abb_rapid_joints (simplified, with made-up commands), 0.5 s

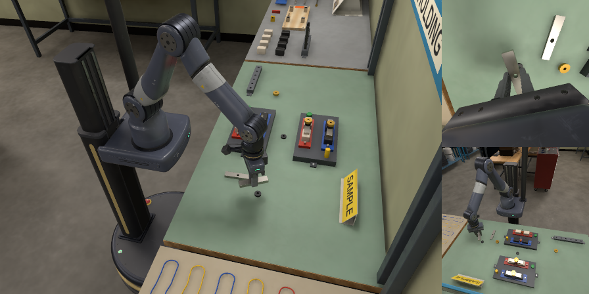R joints 17 41 90 0 48 -43, 493 -130 928, 1 -1 -100, -45 89 -1, 22. Torso joints 546. Base. Camera 657 -912 1816, -24 70 -67, 96 27 -6
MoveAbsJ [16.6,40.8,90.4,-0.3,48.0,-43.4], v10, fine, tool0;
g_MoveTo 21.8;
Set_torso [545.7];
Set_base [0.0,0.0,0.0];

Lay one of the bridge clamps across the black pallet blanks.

MoveAbsJ [0.8,34.2,94.8,0.1,50.3,-53.2], v300, fine, tool0;
g_MoveTo 12.2;
Set_base [0.0,-0.1,0.0];
